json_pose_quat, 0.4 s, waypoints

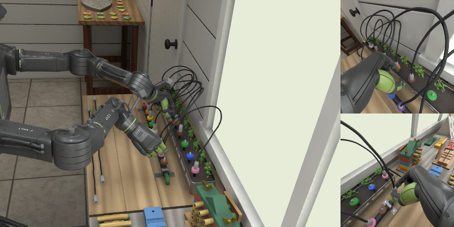R 610 -169 147, 59 24 -77, 39 -92 1, 3, tips 15 33 124, 16 58 126, 7 45 63, -10 43 56, -22 41 51. L 688 36 142, 39 -23 -89, -47 -88 1, 15, tips 18 -26 124, 16 -70 125, 7 -44 67, -10 -41 60, -22 -41 54. Base. Camera 327 -1168 936, 24 82 -53, 97 -23 9
{"right": {"position": [0.610, -0.169, 0.147], "rotation": [0.064, -0.922, -0.187, -0.333], "gripper": 0.003, "thumb": [0.015, 0.033, 0.124], "index": [0.016, 0.058, 0.126], "middle": [0.007, 0.045, 0.063], "ring": [-0.010, 0.043, 0.056], "little": [-0.022, 0.041, 0.051]}, "left": {"position": [0.688, 0.036, 0.142], "rotation": [0.063, 0.943, -0.236, 0.225], "gripper": 0.015, "thumb": [0.018, -0.026, 0.124], "index": [0.016, -0.070, 0.125], "middle": [0.007, -0.044, 0.067], "ring": [-0.010, -0.041, 0.060], "little": [-0.022, -0.041, 0.054]}, "base": [0.000, 0.000, 0.000]}

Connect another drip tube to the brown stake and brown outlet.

{"right": {"position": [0.627, -0.121, 0.118], "rotation": [0.068, -0.923, -0.185, -0.330], "gripper": 0.000, "thumb": [0.016, 0.042, 0.121], "index": [0.017, 0.049, 0.123], "little": [-0.021, 0.041, 0.051]}, "left": {"position": [0.635, 0.114, 0.206], "rotation": [0.064, 0.944, -0.236, 0.223], "thumb": [0.015, -0.026, 0.124], "index": [0.015, -0.068, 0.125], "middle": [0.006, -0.044, 0.073], "ring": [-0.010, -0.039, 0.065], "little": [-0.021, -0.040, 0.059]}}
